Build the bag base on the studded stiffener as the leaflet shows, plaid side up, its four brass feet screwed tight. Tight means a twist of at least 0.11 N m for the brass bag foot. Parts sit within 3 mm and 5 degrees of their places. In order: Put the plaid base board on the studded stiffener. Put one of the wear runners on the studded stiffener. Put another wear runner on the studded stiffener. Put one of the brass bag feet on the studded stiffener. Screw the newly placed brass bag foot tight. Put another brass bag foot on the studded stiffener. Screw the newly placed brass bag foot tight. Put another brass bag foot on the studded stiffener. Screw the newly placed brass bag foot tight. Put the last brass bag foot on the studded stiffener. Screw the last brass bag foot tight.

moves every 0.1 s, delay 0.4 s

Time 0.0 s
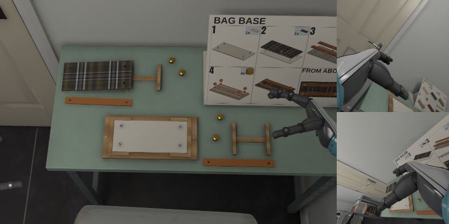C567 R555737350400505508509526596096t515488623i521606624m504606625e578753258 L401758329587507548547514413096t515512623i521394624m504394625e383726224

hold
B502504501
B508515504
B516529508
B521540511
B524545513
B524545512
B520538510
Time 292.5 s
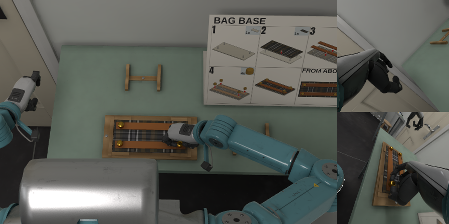C567 R503819360500600500411499545003t512534607i524559609m507545569e585756313 L401796393509591541481542411019t517477606i517430608m506457574e337749304

Rt501498499i499503499
Rt501497499i500504499
Rt499498500i502503500
Rt494499500i506500500
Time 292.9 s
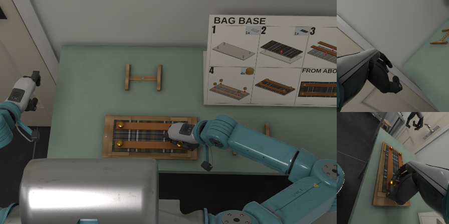C567 R503819360500600500411499545005t518533607i519560609m507545569e585756313 L401796393509591541481542411019t517477606i517430608m506457574e337749304

Rt489501500i510497500
Rt488503500i509496500
Rt493504500i505495499
Rt500506500i500493499
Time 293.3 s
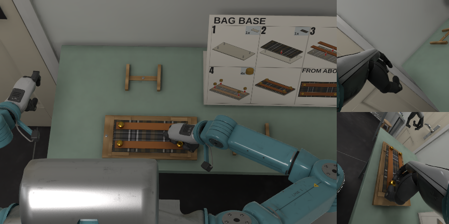C567 R503819360500600500411500545009t518530606i518564608m507545570e585756313 L401796393509591541481542411019t517477606i517430608m506457574e337749304

Rt506509498i496491497
Rt507509498i495491497
Rt506506498i495494497
Rt507505498
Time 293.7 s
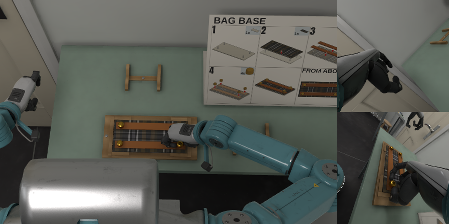C567 R503819360500600500411500545005t506533606i529560608m507545570e585756313 L401796393509591541481542411019t517477606i517430608m506457574e337749304

Rt507505497i495494496
Rt507505497i495494496
Rt507506496
Rt507506496i495493495
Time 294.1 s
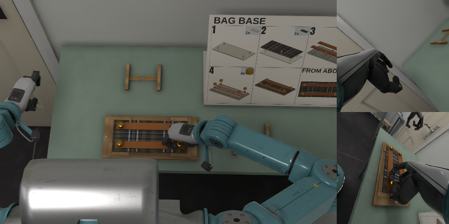C567 R503819360500600500411499545000t508536607i528557609m507545570e585756313 L401796393509591541481542411019t517477606i517430608m506457574e337749304

Rt507507496
Rt506507496i497492495
Ri499491496
Rt501498500i499501499
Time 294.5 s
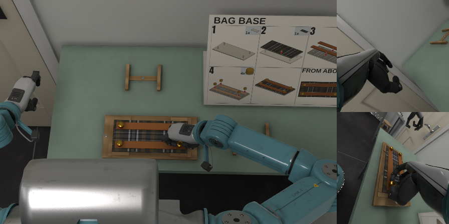C567 R503819360499600500411499545003t513534607i523560610m507545570e585756313 L401796393509591541481542411019t517477606i517430608m506457574e337749304

Rt500497500i500504499
Rt499497500i501504499
Rt495499500i504502500
Rt491501500i509499500
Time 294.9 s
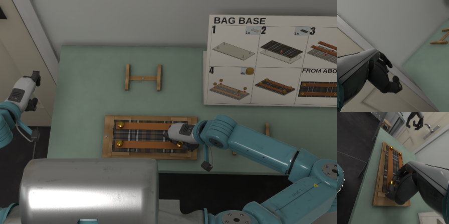C567 R503819360500600500411500545005t519533606i518561609m507545569e585756313 L401796393509591541481542411019t517477606i517430608m506457574e337749304

Rt489502500i511496500
Rt491503500i507495500
Rt497505500i501494500
Rt503508499i496492498
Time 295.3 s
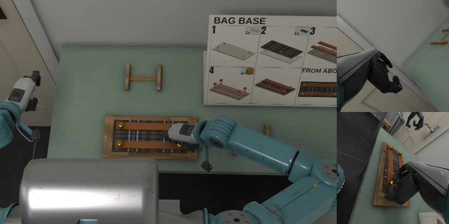C567 R503819360500600500411500545010t517530606i519564608m507545570e585756313 L401796393509591541481542411019t517477606i517430608m506457574e337749304

Rt507510498i495491497
Rt507506498i496493497
hold
Rt507505497i495494496
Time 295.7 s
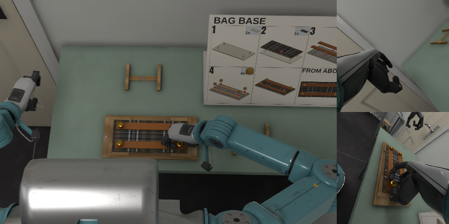C567 R503819360500600500411500545004t506533606i529559609m507545570e585756313 L401796393509591541481542411019t517477606i517430608m506457574e337749304

Rt507505497
Rt508505497i495494496
Ri495493495
Rt507507496
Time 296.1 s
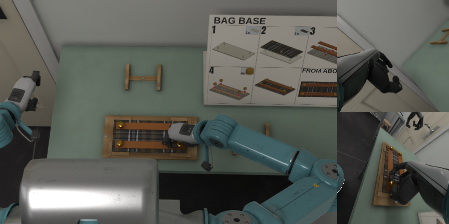C567 R503819360500600500411499545000t509536607i528557609m507545570e585756313 L401796393509591541481542411019t517477606i517430608m506457574e337749304

Rt506507496i496492495
Rt506507496i498492496
Rt502499499i498500499
Rt501498499i500503499
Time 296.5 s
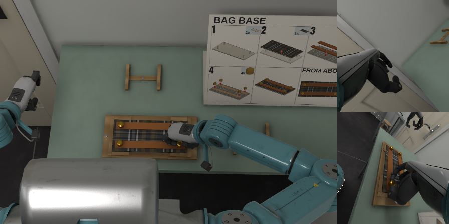C567 R503819360500600500411499545003t513534607i523560610m507545570e585756313 L401796393509591541481542411019t517477606i517430608m506457574e337749304

Rt500497500i500504499
Rt498498500i503502500
Rt493500500i507500500
Rt489502500i510497500
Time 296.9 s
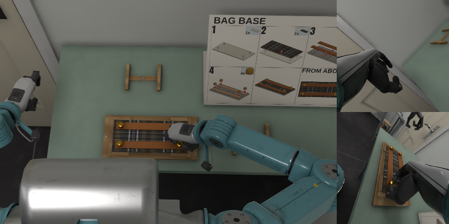C567 R503819360500600500411500545005t518533607i518561609m507545570e585756313 L401796393509591541481542411019t517477606i517430608m506457574e337749304

Rt489503500i509496500
Rt495504500i504495500
Rt501506499i499493498
Rt506509498i495491497
